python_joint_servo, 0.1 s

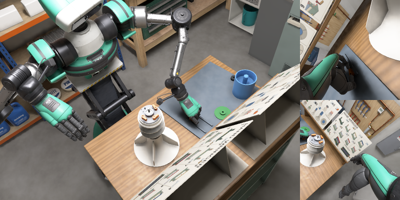R joints 103 63 -54 99 -90 97 -163, 472 -280 1275, 0 0 -100, 94 34 0, 96, tips 15 -12 123, 21 106 124, 4 106 125, -13 107 122, -28 104 102. L joints 89 51 -106 105 38 -60 64, 544 200 874, 4 20 -98, -99 12 -2, 11, tips 18 -28 106, 17 -65 108, 7 -43 66, -10 -40 59, -21 -40 54. Torso joints 285. Base. Camera 1040 -304 1964, -53 31 -79, 63 77 -12
right.servo_j([1.802, 1.097, -0.940, 1.726, -1.569, 1.698, -2.852])
right.gripper.move(0.096)
right.move_thumb(0.015, -0.012, 0.123)
right.move_index(0.021, 0.106, 0.124)
right.move_middle(0.004, 0.106, 0.125)
right.move_ring(-0.013, 0.107, 0.122)
right.move_little(-0.028, 0.104, 0.102)
left.servo_j([1.551, 0.887, -1.851, 1.837, 0.672, -1.040, 1.119])
left.gripper.move(0.011)
left.move_thumb(0.018, -0.028, 0.106)
left.move_index(0.017, -0.065, 0.108)
left.move_middle(0.007, -0.043, 0.066)
left.move_ring(-0.010, -0.040, 0.059)
left.move_little(-0.021, -0.040, 0.054)
torso.move(0.285)
base.move(0.000, 0.000, 0.000)

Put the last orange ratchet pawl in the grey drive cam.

right.servo_j([1.804, 1.097, -0.939, 1.726, -1.568, 1.700, -2.853])
left.servo_j([1.630, 0.894, -1.838, 1.861, 0.788, -1.085, 1.046])
left.gripper.move(0.000)
left.move_thumb(0.017, -0.033, 0.104)
left.move_index(0.019, -0.056, 0.104)
left.move_middle(0.007, -0.043, 0.064)
left.move_ring(-0.010, -0.040, 0.058)
left.move_little(-0.021, -0.041, 0.052)
